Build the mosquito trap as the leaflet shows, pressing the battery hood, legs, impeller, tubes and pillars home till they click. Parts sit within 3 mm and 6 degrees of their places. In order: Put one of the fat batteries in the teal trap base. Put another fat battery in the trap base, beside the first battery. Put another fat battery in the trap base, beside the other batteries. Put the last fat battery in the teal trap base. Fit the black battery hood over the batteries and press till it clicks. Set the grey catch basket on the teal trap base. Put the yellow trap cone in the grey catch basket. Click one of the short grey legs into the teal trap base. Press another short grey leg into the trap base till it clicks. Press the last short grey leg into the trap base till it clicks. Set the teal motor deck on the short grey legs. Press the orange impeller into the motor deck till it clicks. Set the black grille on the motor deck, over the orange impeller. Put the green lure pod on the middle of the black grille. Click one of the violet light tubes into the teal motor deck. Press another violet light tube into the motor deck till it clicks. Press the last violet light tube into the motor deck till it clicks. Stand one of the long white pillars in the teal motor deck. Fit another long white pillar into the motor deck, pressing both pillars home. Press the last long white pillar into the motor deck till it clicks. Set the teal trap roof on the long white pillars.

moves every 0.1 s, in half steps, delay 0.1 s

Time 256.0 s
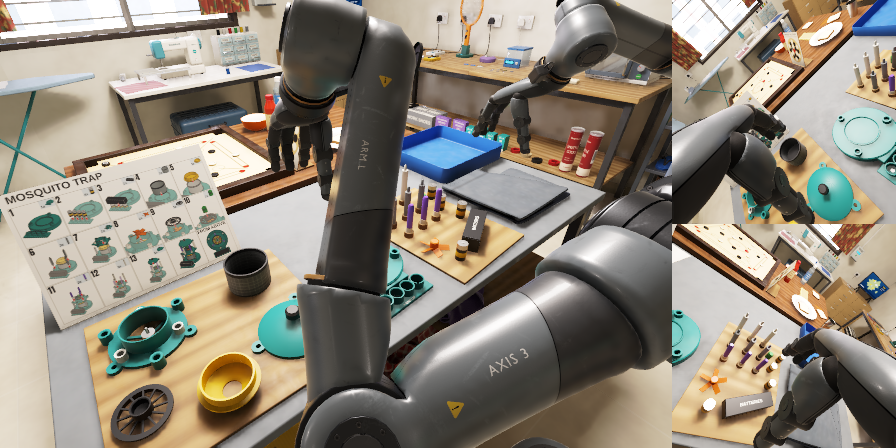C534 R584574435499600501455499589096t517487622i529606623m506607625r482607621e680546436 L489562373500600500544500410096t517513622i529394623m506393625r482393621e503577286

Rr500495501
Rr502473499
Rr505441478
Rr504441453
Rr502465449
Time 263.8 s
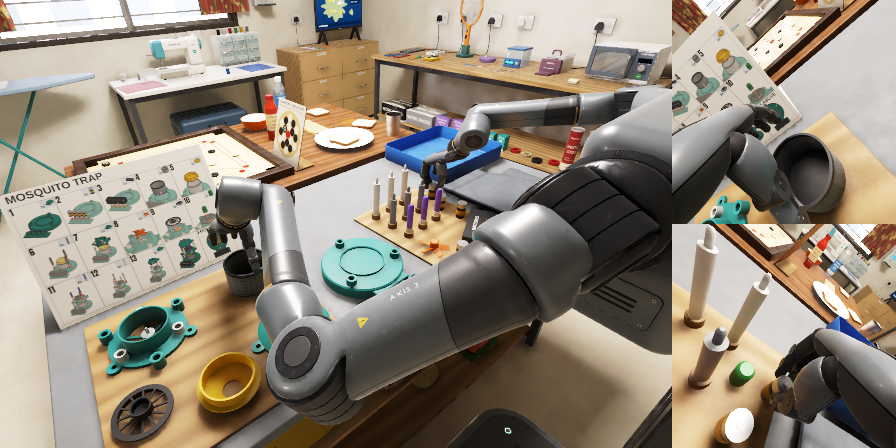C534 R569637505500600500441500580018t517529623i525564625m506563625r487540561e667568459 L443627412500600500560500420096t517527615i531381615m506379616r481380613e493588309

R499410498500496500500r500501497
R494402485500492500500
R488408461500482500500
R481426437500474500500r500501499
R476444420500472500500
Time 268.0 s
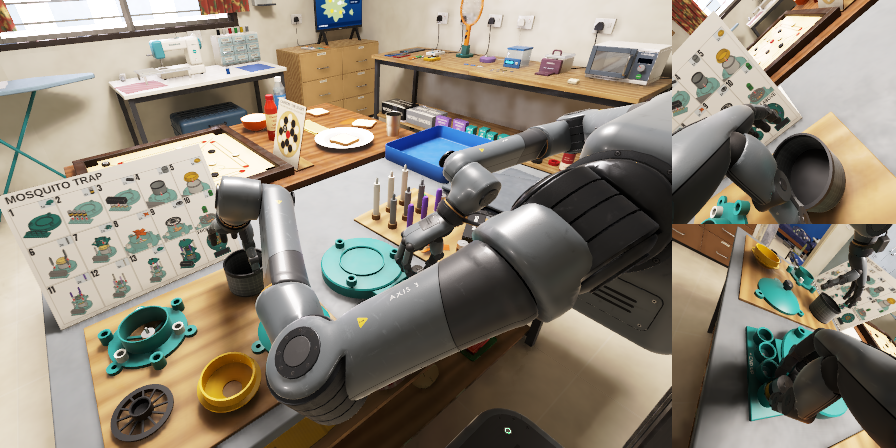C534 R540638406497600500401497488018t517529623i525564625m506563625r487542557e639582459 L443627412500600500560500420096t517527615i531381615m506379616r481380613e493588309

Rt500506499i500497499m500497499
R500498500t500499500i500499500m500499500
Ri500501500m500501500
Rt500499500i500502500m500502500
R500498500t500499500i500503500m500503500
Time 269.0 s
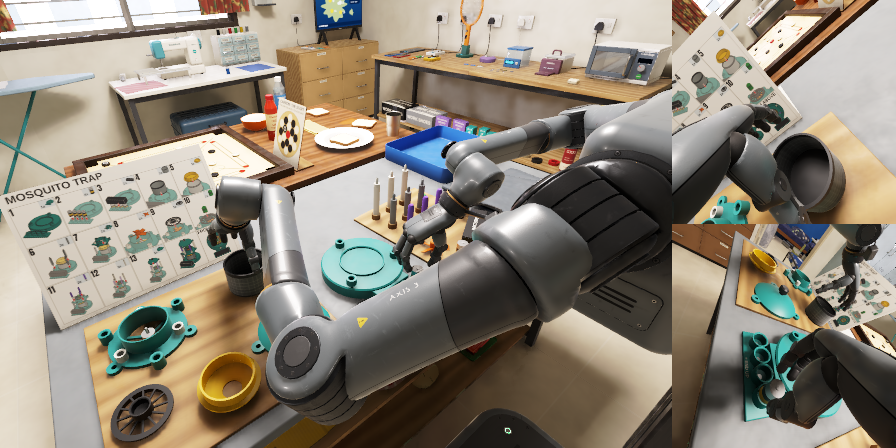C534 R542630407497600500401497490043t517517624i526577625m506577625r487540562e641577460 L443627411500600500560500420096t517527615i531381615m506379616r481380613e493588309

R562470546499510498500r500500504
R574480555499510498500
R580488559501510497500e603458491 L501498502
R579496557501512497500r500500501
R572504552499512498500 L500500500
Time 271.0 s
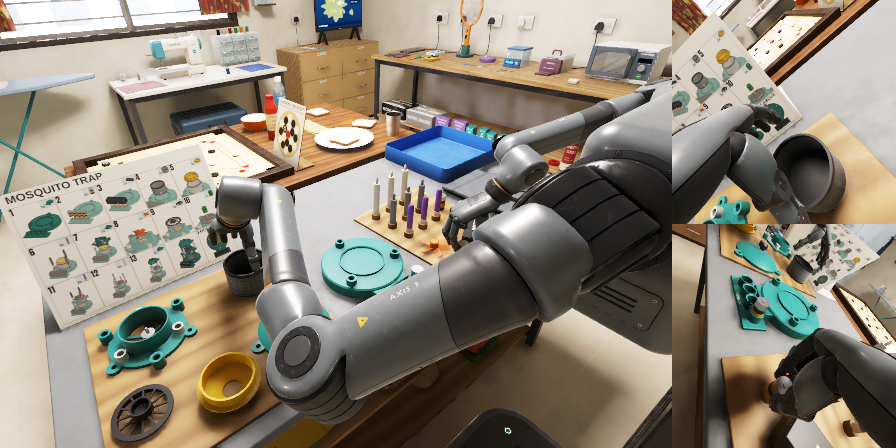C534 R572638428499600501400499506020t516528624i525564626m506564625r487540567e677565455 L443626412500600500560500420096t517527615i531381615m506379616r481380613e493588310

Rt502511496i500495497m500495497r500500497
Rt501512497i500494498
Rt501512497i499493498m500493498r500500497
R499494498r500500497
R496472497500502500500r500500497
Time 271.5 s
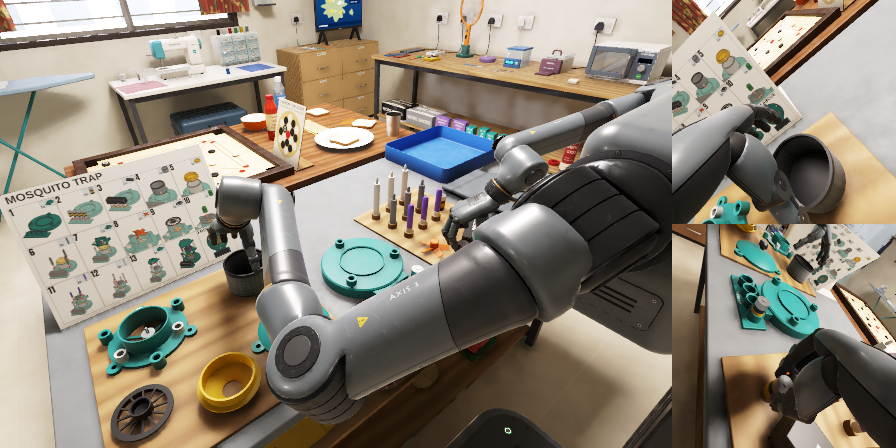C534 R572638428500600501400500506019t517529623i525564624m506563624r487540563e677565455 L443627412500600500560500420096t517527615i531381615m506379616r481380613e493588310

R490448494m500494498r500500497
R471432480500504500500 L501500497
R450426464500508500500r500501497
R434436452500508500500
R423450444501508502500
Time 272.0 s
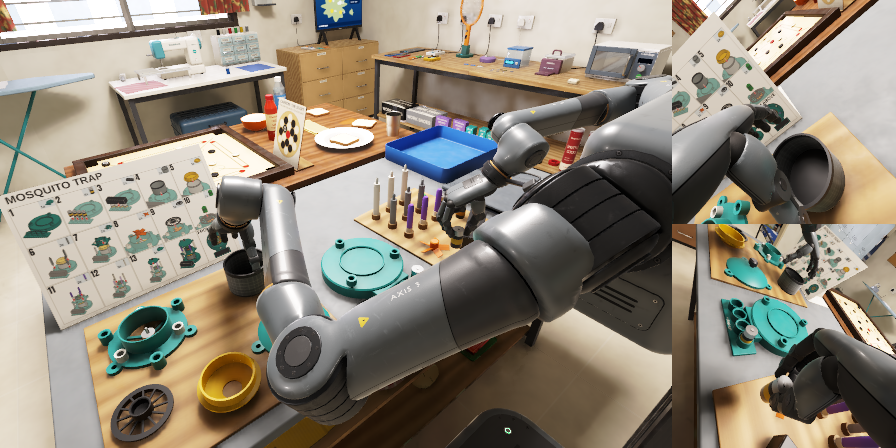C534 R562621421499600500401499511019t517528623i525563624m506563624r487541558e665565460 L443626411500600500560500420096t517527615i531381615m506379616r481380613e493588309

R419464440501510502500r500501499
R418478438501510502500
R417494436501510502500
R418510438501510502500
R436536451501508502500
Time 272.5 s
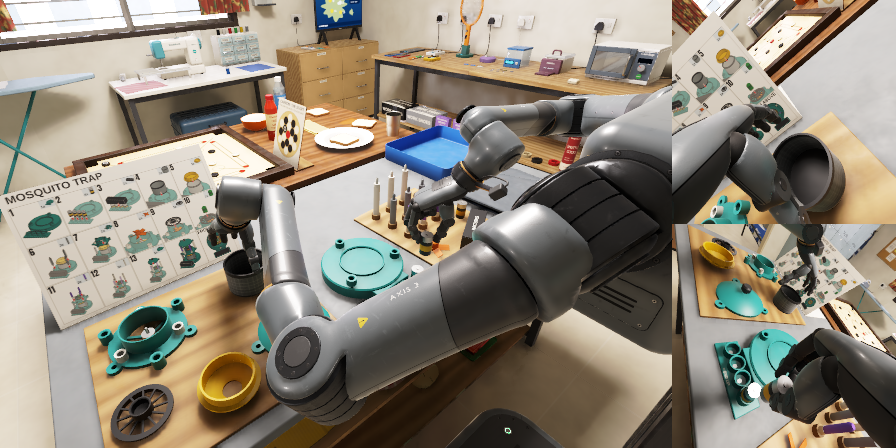C534 R542617406498600501402498519019t517528623i525563624m506563624r487542557e637573461 L443627411500600500560500420096t517527615i531381615m506379616r481380613e493588309

R459560468501506502500
R483564486 L502498504
R498556496
R503534501
Re508512498
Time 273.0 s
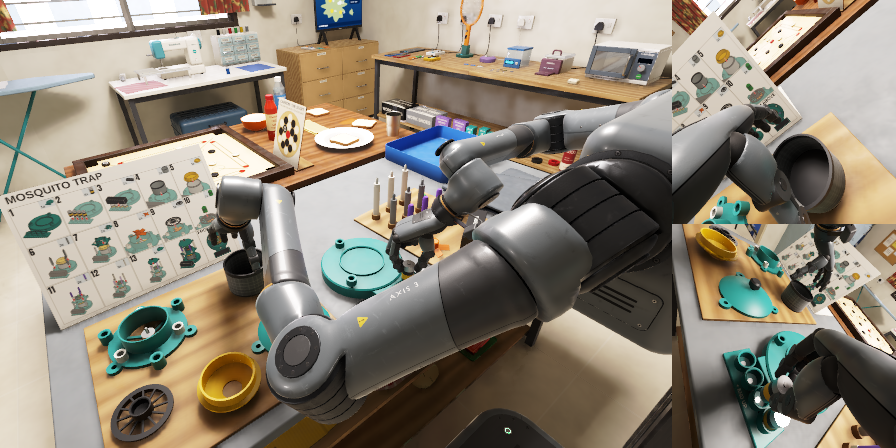C534 R534631400498600501403498523019t517528623i525563624m506563624r487542557e624581456 L443627412500600500560500420096t517527615i531381615m506379616r481380613e493588310

L498500496
hold
hold
R499504498502500499500
R498512496505500497500
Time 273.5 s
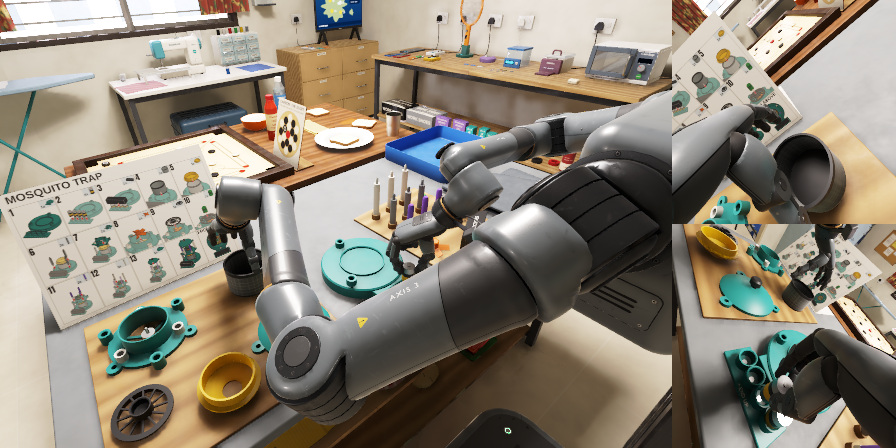C534 R534631400498600502403498523019t517528623i525563624m506563624r487542557e624582456 L443627412500600500560500420096t517527615i531381615m506379616r481380613e493588309

R499518498
R500522500
R502524499
R502522499
R500514500
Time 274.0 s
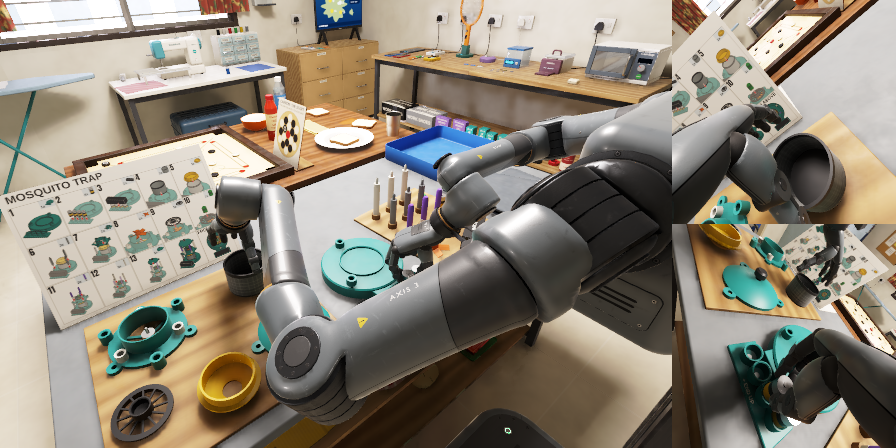C534 R534637400499600504403499523019t517528623i525563624m506563624r487542557e623584455 L443627411500600500560500420096t517527615i531381615m506379616r481380613e493588309

hold
hold
hold
Rt500506498i500497499m500497499
R500498500t499500500i500499500m500499500
Rt500499500i500501500m500501500
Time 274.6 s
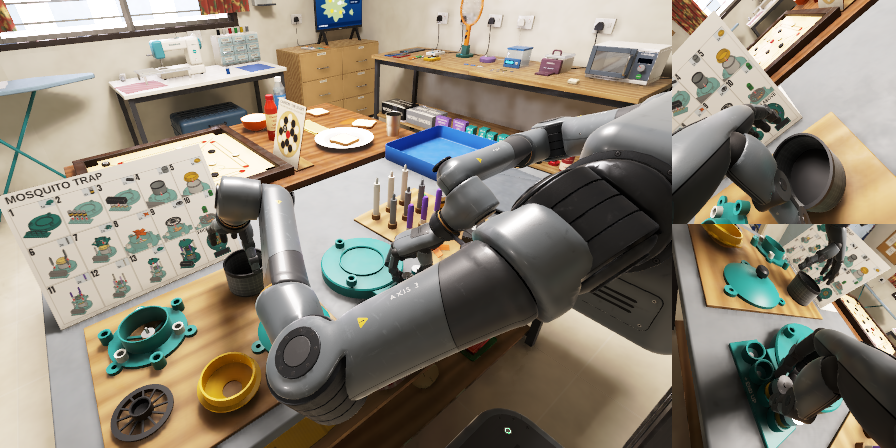C534 R533638400499600503403498523019t517528623i525564624m506563624r487542557e624584455 L443627411500600500560500420096t517527615i531381615m506379616r481380613e493588309

Rt500499500i500502500m500502500
R500496500t501499500i500503500m500503500
R500492500t500498500i500503500m500503500
R501470502499502498500t500492500i501508500m500509500r500499504
R503448505499508498500t500490500i501511500m500512500r500499505
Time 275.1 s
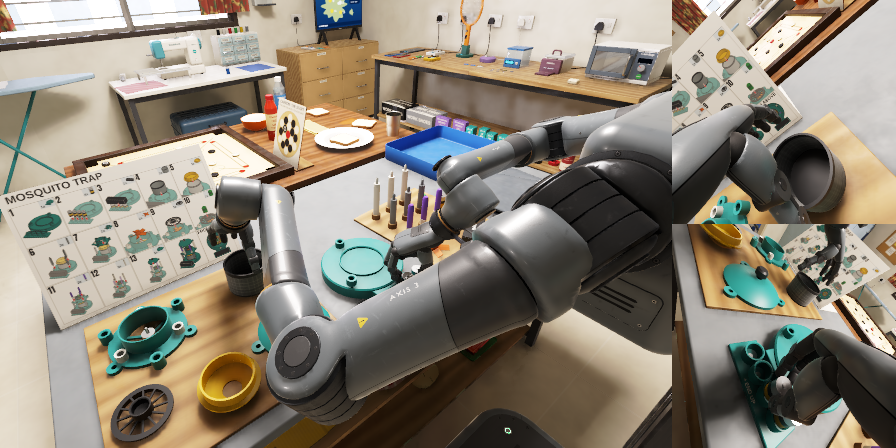C534 R533637400499600503403498523025t517526623i525567624m506566625r487542557e623584455 L443627411500600500560500420096t517527615i531381615m506379616r481380613e493588309

R511432517500520500500r500498506e500480509
R522426531500530500500m500505500r500499506e511482512
R531434547500534500500
R537448555500536500500
R541460562500536500500
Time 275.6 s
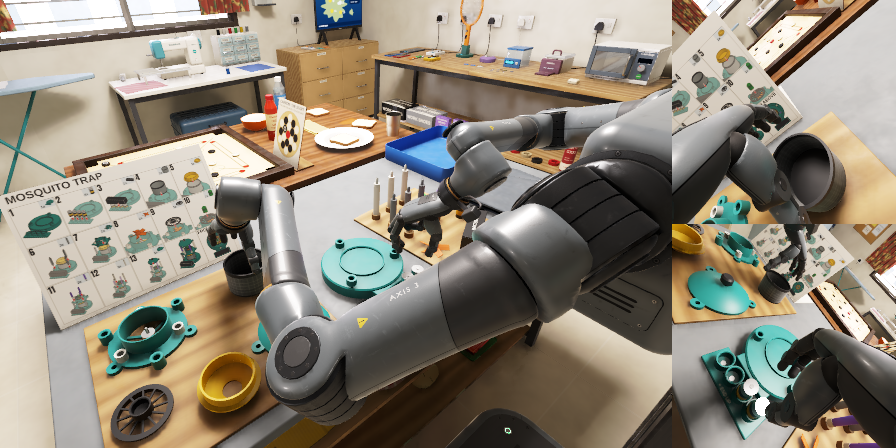C534 R538620407500600503409499542045t517516623i526578624m506578625r487540565e625578458 L443627411500600500560500420096t517527615i531381615m506379616r481380613e493588309

R543468565499536498500
R545474569499536498500e550486511
R546478571500536500500r500500501e553488509
R547484572500538500500e555488509
R548488574500538500500e556486506
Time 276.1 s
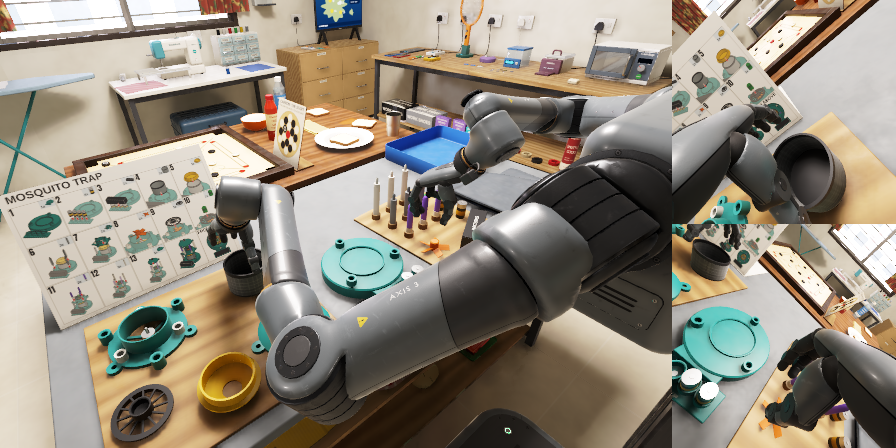C534 R550611424500600501429499570046t517516623i526578624m506578625r487540566e638573461 L443627411500600500560500420096t517527615i531381615m506379616r481380613e493588309

R548492574500536500500e556484501
R549496571502536499500e553484501
R549500571500536500500e553488496
R547504572500536500500
R548508574500536500500
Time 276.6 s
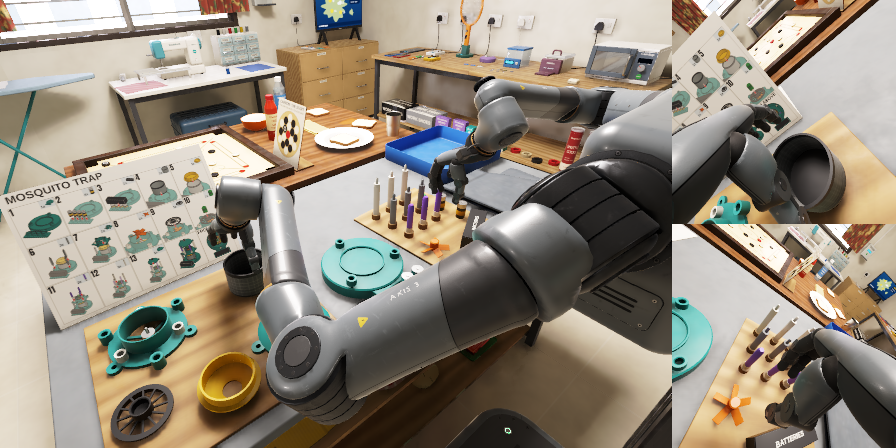C534 R563610444500600501457499590046t516516623i526578624m506578625r487540567e654569462 L443627411500600500560500420096t517527615i531381615m506379616r481380613e493588309

R549512571500536500500
R548516570500536500500
R544522567502536499500
R542528564502536499500
R540538560500536500500
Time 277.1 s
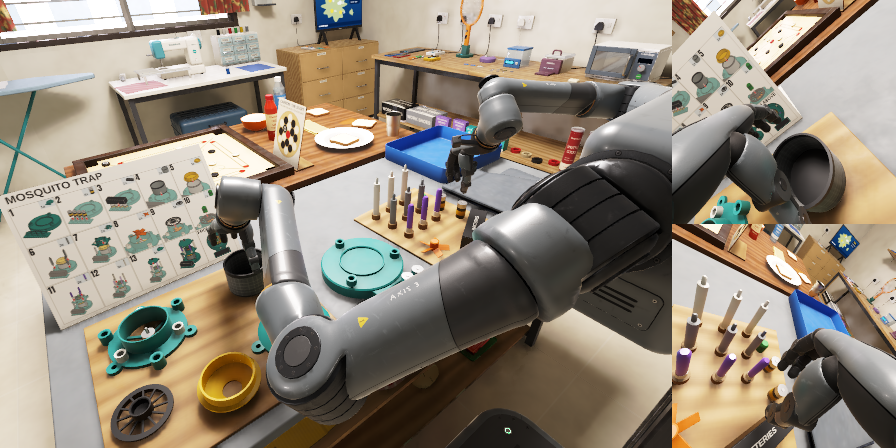C534 R576614465500600501493499600046t516516623i526578624m506578625r487540567e667566459 L443627411500600500560500420096t517527615i531381615m506379616r481380613e493588309

R533550552500536500500
R528558542500534500500e501530493
R518558524500524500500
R508550510503514501500
R501530502
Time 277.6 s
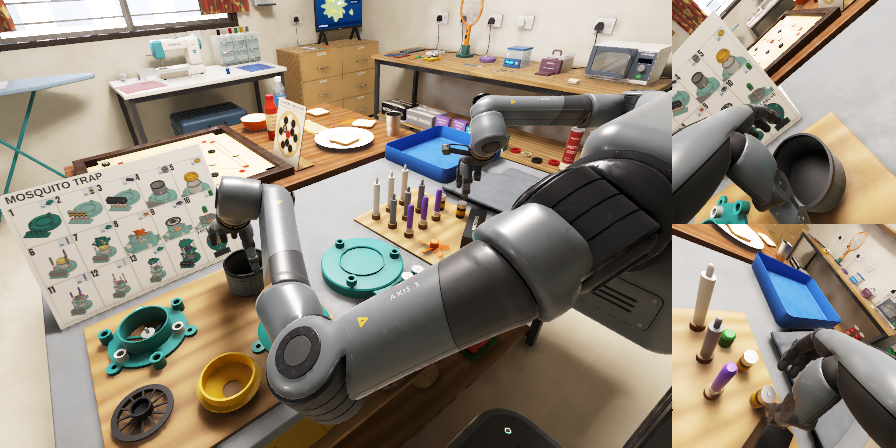C534 R584628477500600500521500598046t516516623i526578624m506578625r487540567e668573457 L443627412500600500560500420096t517527615i531381615m506379616r481380613e493588309

R499510498500502500500
hold
hold
R501514502t500503500i500498500m500497500
R503530501t500509500i499492500m500491500
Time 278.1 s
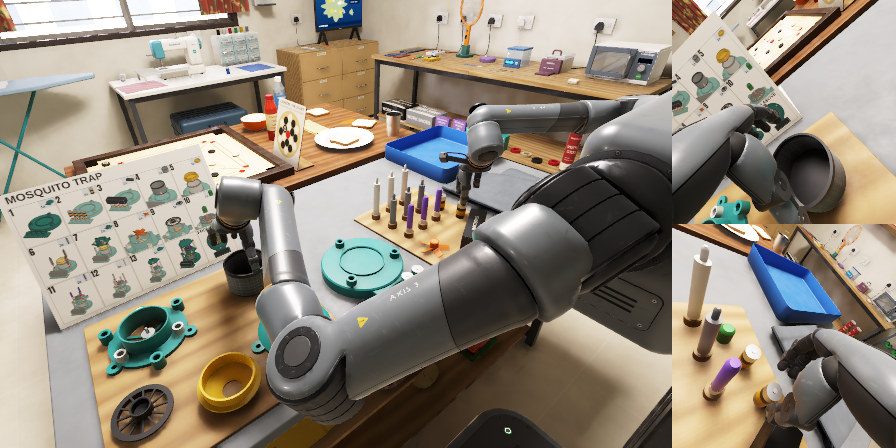C534 R584631477499600500523500597046t516516623i526578624m506578625r487540567e667573457 L443627411500600500560500420096t517527615i531381615m506379616r481380613e493588309

R502534499t500512500i499488500m500488500
R501528497t500511500i499489500m500488500
R499516498t500510500i499489500m500489500
R500504500t500508500i500495500m500494500
Rt501500499i500500499m500499499
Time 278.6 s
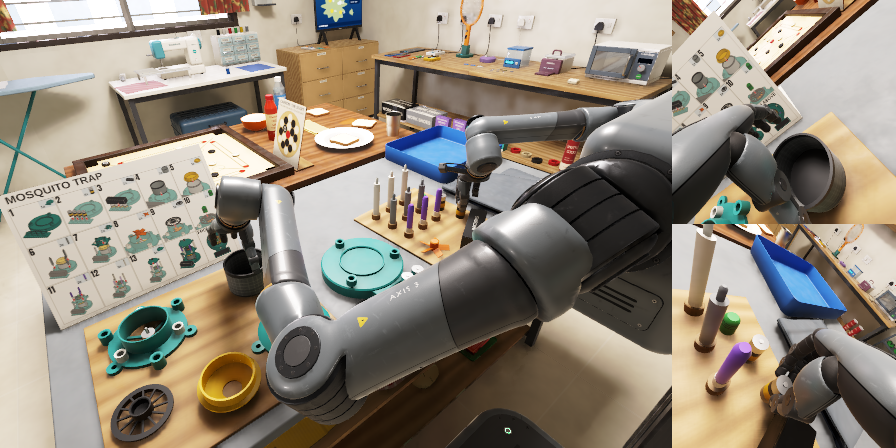C534 R584638477499600500523500597020t516528624i525565625m506564625r487540567e667576457 L443627411500600500560500420096t517527615i531381615m506379616r481380613e493588309

Rt501505498i500498499m500497498r500501498
Rt502510496i500495498m500495497r500500497
Rt501512497r500500497
Rt501512497i499493498m500493497r500500497
R500494500r500500497
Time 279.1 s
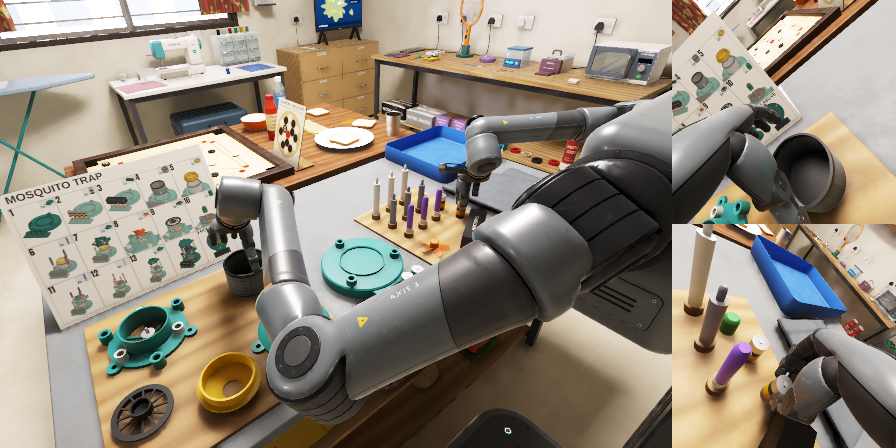C534 R584638477499600500523500597019t517529623i525564624m506563624r487540564e667576457 L443627412500600500560500420096t517527615i531381615m506379616r481380613e493588309

R498472496500496500500r500500497
R492446490500492500500m500494498r500500497
R479428470500486500500
R465424449500480500500r500501497
R452432433500476500500e458474519
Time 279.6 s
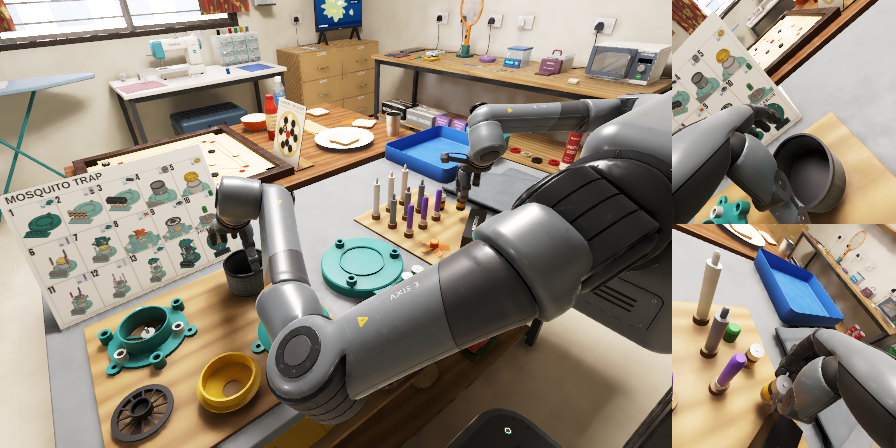C534 R582628474499600500517500599018t517529623i525564624m506563624r487540560e667572458 L443627412500600500560500420096t517527615i531381615m506379616r481380613e493588309

R444446423500476500500e440460524 L500500500
R440458416500476500500r500501498e427452524
R440468412500476500500e415448520
R440476412499478498500e407450514
R440480412499478498500e403454506
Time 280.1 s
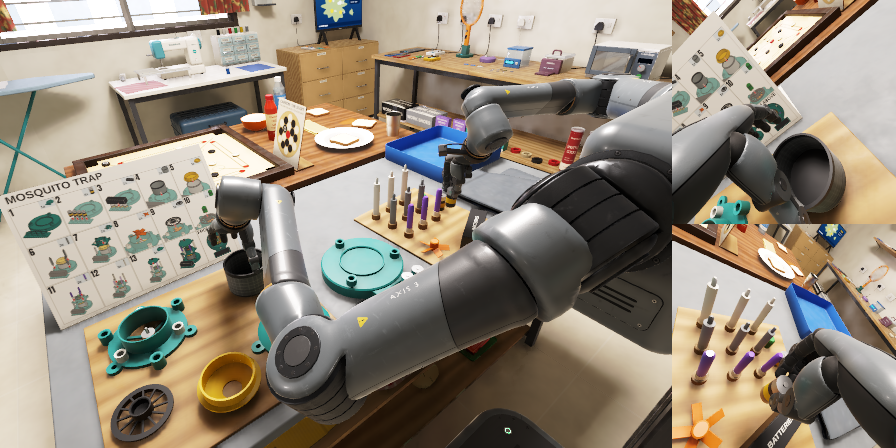C534 R567614453499600501495499600018t517529623i525564624m506563624r487542557e650561464 L443627412500600500560500420096t517527615i531381615m506379616r481380613e493588309

R437486411500478500500e402458500
R437492411500476500500e400466489
R436498409500476500500e397468479
R436502409500476500500e399480471
R439508410500476500500
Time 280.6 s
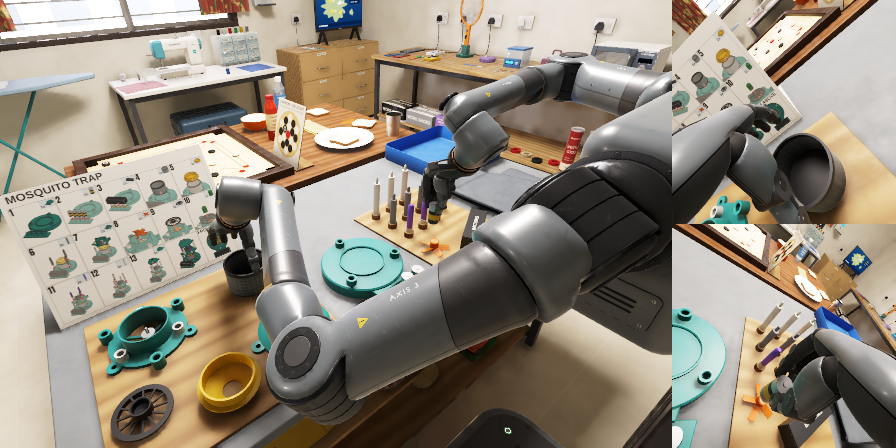C534 R550611428500600502473499596018t517529623i525564624m506563624r487542556e623551462 L443627412500600500560500420096t517527615i531381615m506379616r481380613e493588309

R440514412500476500500
R438522413498476501500
R442534416498476501500
R449550423500474500500
R455562436501476502500
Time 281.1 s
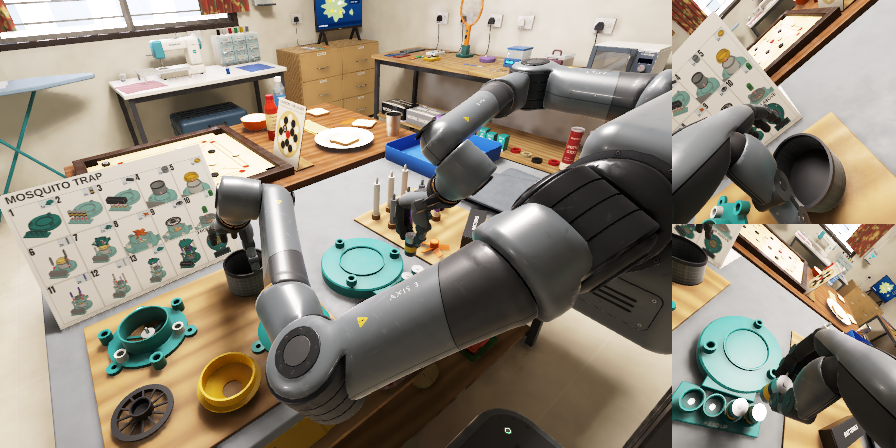C534 R534617404501600502453499588018t517529623i525564624m506563624r487542556e599553450 L443627412500600500560500420096t517527615i531381615m506379616r481380613e493588309

R473564460499482503500e474536473
R489556483498488501500e495536491
R499532498e502520499
hold
hold
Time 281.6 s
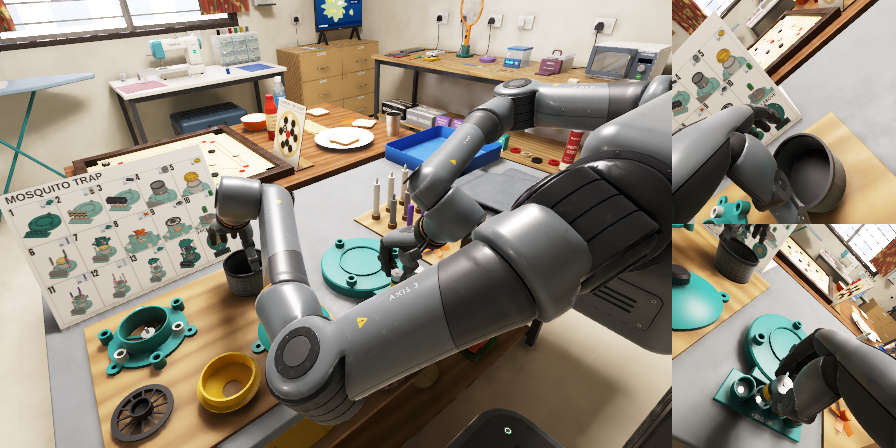C534 R527631395501600502440499580018t517529623i525564624m506563624r487542556e592560444 L443627412500600500560500420096t517527615i531381615m506379616r481380613e493588309

hold
R500510500499500503500t500512497r500501500
R500518500
R500522500498500501500
R500522500
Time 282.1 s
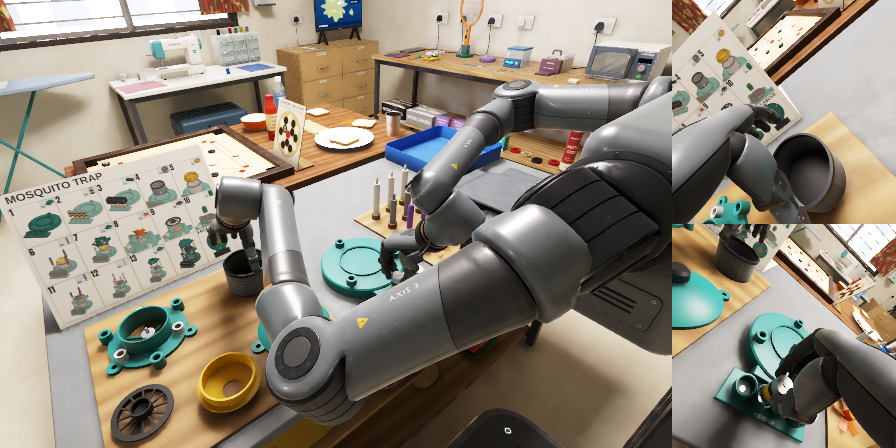C534 R527633395499600501440498580018t516529623i525564624m506563625r486543556e592561444 L443627412500600500560500420096t517527615i531381615m506379616r481380613e493589309

R502522499
R500520500
R500512500
hold
hold
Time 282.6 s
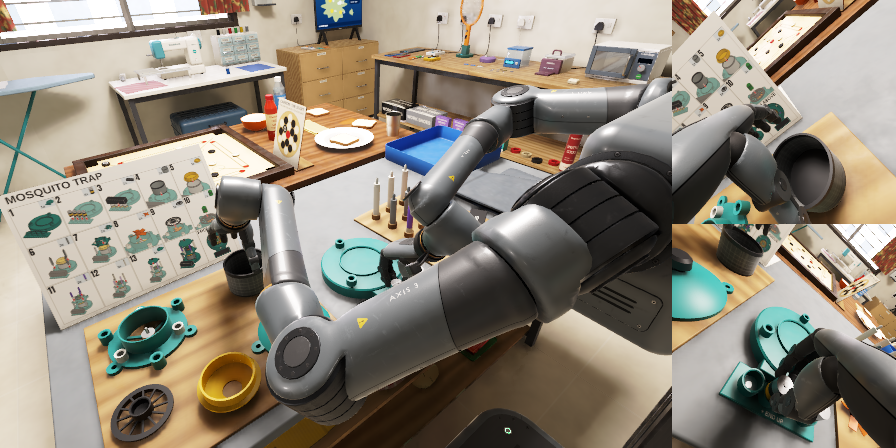C534 R527638394499600501440499580018t516529623i525564624m506563625r486543556e592564443 L443627412500600500560500420096t517527615i531381615m506379616r481380613e493589309

Rt501509498i500496499m500495498
R500498500t500503500i500498500m500498500
Rt500499500i500501500m500501500
Rt500499500i500501500m500501500
R500498500t500498500i500502500m500502500
R501492502t500498500i500503500m500502500
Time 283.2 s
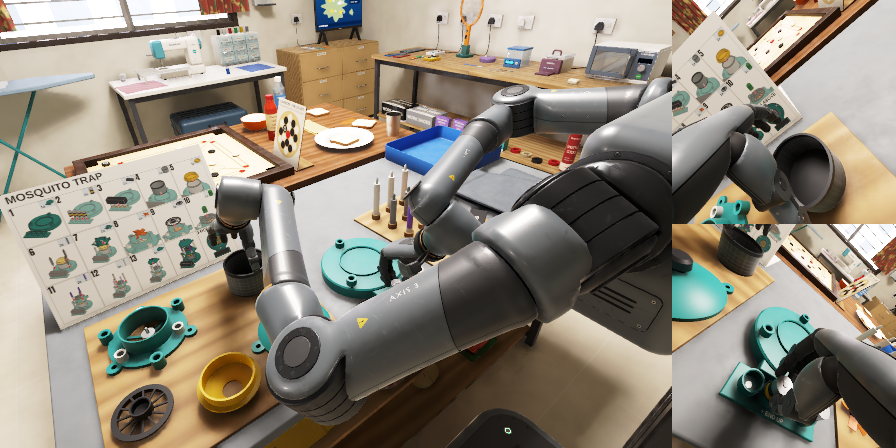C534 R527638394499600501440499580022t515527623i525565625m506565625r486543556e592563443 L443627412500600500560500420096t517527615i531381615m506379616r481380613e493589309

R501470502t500495500i501506500m500507500r500499502
R504450507500502500500t501489500i501511500m500512500r500499505
R516438532500506500500t501491500r500499505
R531440561500510500500i501506500r500499505e551470547
R539450579500510500500r500499505
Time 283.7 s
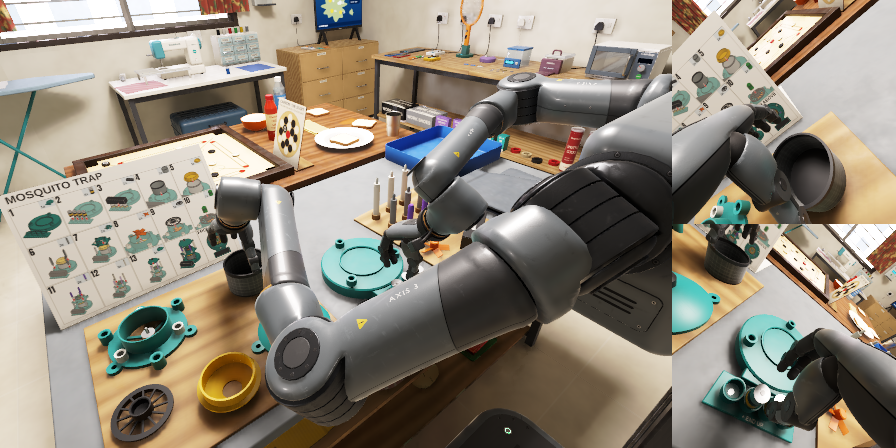C534 R529627399499600501443499582043t516517623i526576625m506576625r487542561e595558446 L443627411500600500560500420096t517527615i531381615m506379616r481380613e493589309

R542462589500510500500i500501500r500499504
R546470591499510498500r500499503 L501500502
R544476592499508498500 L500500500
R544480592500508500500r500500501
R546484596500508500500
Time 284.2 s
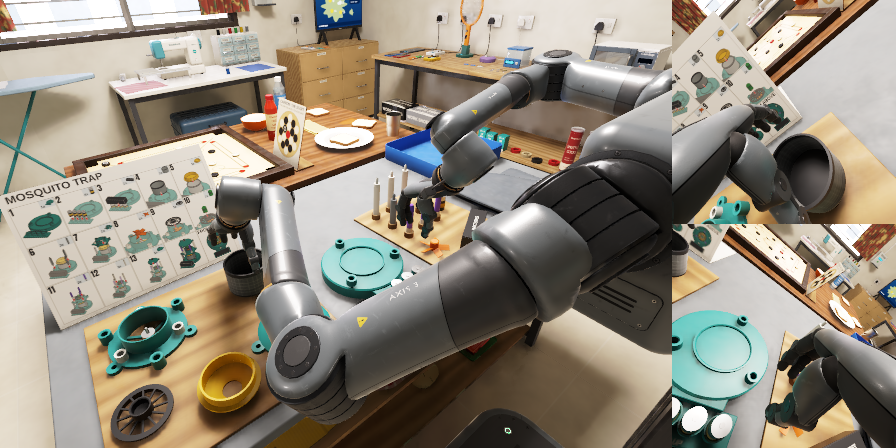C534 R541618424499600500450499587046t516516623i526578625m506577625r487540566e616550460 L443627412500600500560500420096t517527615i531381615m506379616r481380613e493588310

R548488595500508500500
R548490595500510500500
R546492596502510499500
R546494596501508497500
R546498596499508498500
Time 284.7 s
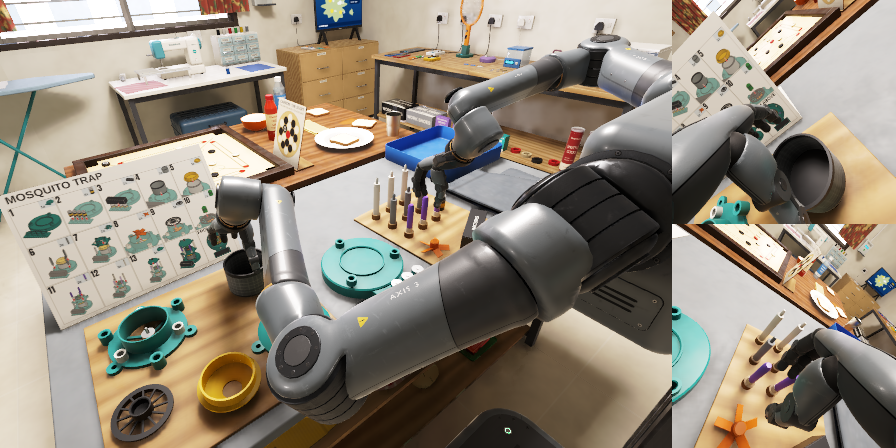C534 R555615452499600501458499591046t516516623i526578625m506577625r487540566e645544464 L443627412500600500560500420096t517527615i531381615m506379616r481380613e493588309

R546500596500510500500
R546504596500510500500
R548508595500510500500
R544516592500510500500
R541526587500510500500
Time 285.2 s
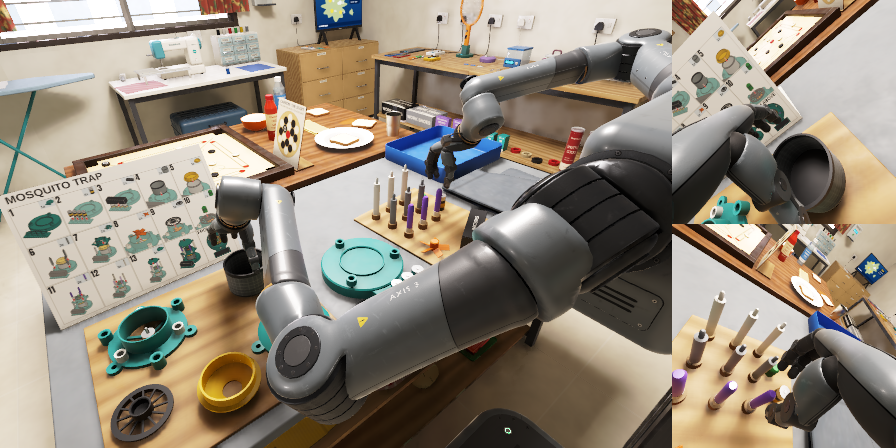C534 R566616476500600500465500594046t516516623i526578625m506577625r487540566e659542462 L443627412500600500560500420096t517527615i531381615m506379616r481380613e493588309

R531540565501508502500
R521552539501508502500
R510556518
R503552505
R499532498
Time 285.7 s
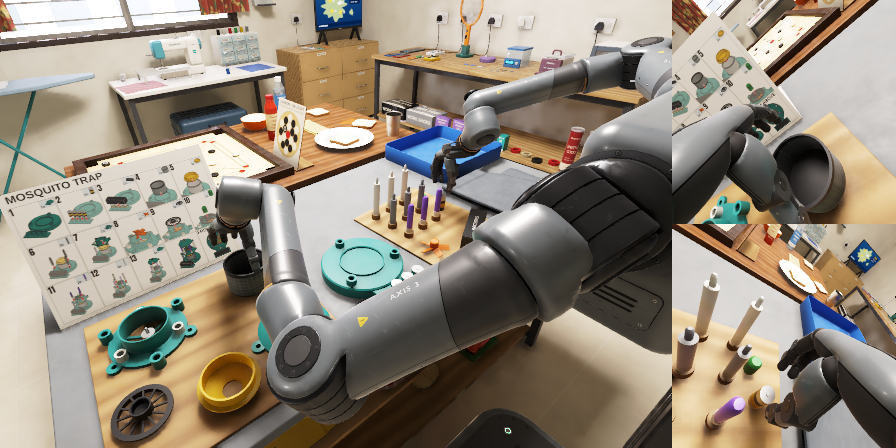C534 R572628488499600500471500596046t516516623i526578625m506577625r487540567e664546461 L443627412500600500560500420096t517527615i531381615m506379616r481380613e493588309

hold
hold
hold
hold
R500516500501500497500t501503500i500497500m500496499
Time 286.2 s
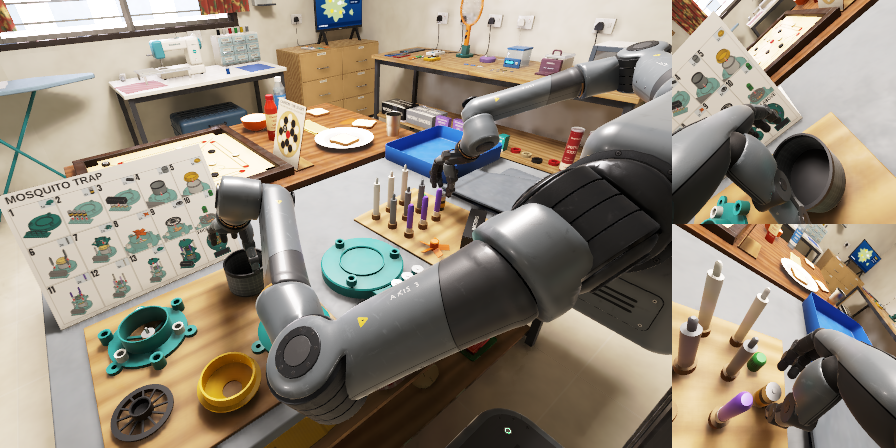C534 R572631488499600500471499596046t516516623i526578625m506577625r487540567e663548462 L443627412500600500560500420096t517527615i531381615m506379616r481380613e493588309

R500532500t501509500i499492500m500491499
R499534498t500512500i499488500m500487500
R500526500t500511500i499488500m500488500
R502516499t500510500i499489500m500490500
Rt500508500i499495500
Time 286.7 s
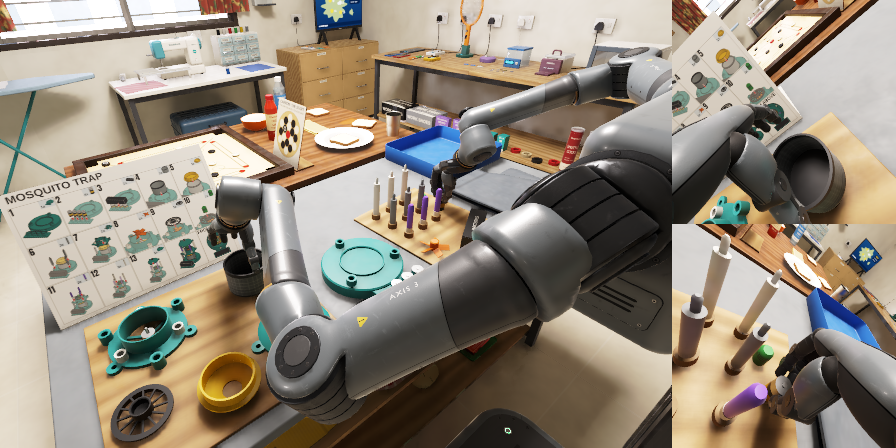C534 R572638488500600501471499596021t517527624i525565625m506564625r487540567e660551462 L443627412500600500560500420096t517527615i531381615m506379616r481380613e493588309

Rt500501499i500499499m500499499
Rt501506498i500497498m500497498r500500498
Rt501511496i500494498m500495497r500500497
hold
Rt501512497i499492498m500493498r500500497
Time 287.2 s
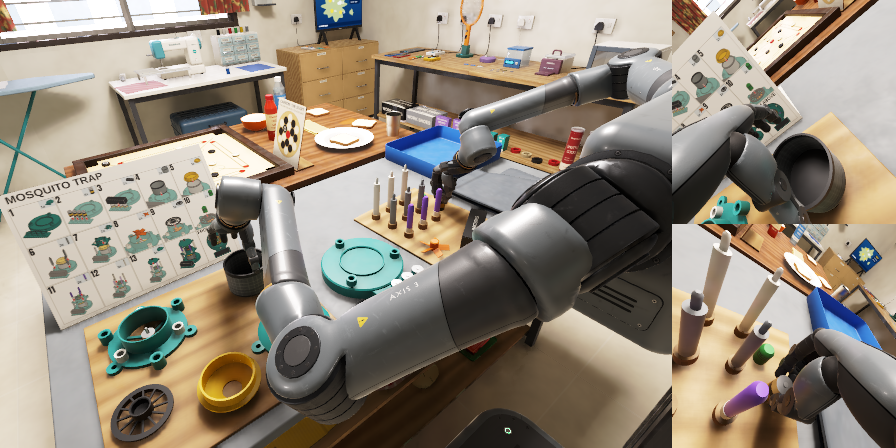C534 R572638488500600501471499596019t517528623i525564625m506563624r487540564e660551462 L443627412500600500560500420096t517527615i531381615m506379616r481380613e493588309

R499496498r500500497
R500474500
R498444501r500500497
R497418499500498500500
R495404496
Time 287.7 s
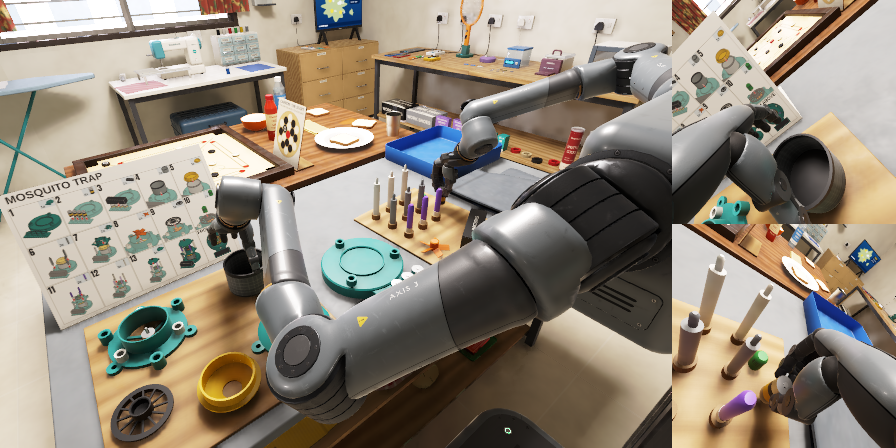C534 R572630488500600501471499596018t517528623i525563625m506562625r487541560e662549462 L443627412500600500560500420096t517527615i531381615m506379616r481380613e493588310

R474408482500496500500r500501498
R451422465500492500500
R434442452500492500500
R426456440500492500500r500501498
R424468432500492500500e426492511
